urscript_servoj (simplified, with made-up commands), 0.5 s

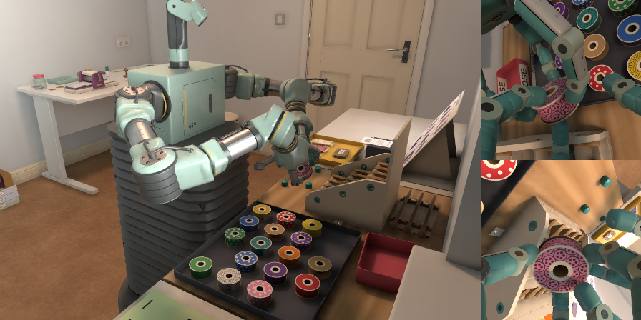R joints 79 39 -70 107 126 -75 -21, 473 -21 168, -2 70 -71, -28 68 68, 48, tips 0 -32 146, 28 16 146, -28 16 146. L joints 80 39 -74 133 83 -74 129, 452 3 179, 40 -64 -66, -92 -30 -27, 52, tips 0 53 147, 21 -12 147, -21 -12 147. Torso joints 232. Base. Camera 862 -910 594, -51 77 -39, 83 55 1
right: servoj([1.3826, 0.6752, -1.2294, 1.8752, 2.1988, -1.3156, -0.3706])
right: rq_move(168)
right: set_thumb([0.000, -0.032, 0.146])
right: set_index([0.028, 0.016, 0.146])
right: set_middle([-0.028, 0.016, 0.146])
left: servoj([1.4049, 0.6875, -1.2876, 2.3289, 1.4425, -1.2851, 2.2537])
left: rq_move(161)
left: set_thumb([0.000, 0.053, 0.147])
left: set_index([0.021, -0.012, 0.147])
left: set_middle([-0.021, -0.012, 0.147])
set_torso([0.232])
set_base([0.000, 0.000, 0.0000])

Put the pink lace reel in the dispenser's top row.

right: servoj([1.3803, 0.6759, -1.2279, 1.8761, 2.1954, -1.3126, -0.3723])
right: rq_move(195)
right: set_thumb([0.000, -0.022, 0.143])
right: set_index([0.014, 0.008, 0.141])
right: set_middle([-0.014, 0.008, 0.141])
left: servoj([1.3994, 0.6832, -1.2892, 2.3262, 1.4343, -1.2843, 2.2539])
left: rq_move(170)
left: set_index([0.018, -0.010, 0.148])
left: set_middle([-0.018, -0.010, 0.148])
set_base([0.000, 0.000, 0.0003])
